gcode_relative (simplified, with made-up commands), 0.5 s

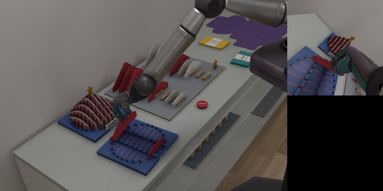R 378 597 117, 10 -4 -99, 88 47 7, 0, tips 15 37 124, 24 52 125, 7 51 125, -10 41 61, -21 40 55. Base. Camera -657 1034 997, 73 -38 -57, -51 -86 -7

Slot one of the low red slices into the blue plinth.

G91 G1 X-0.5 Y1.6 Z-7.0
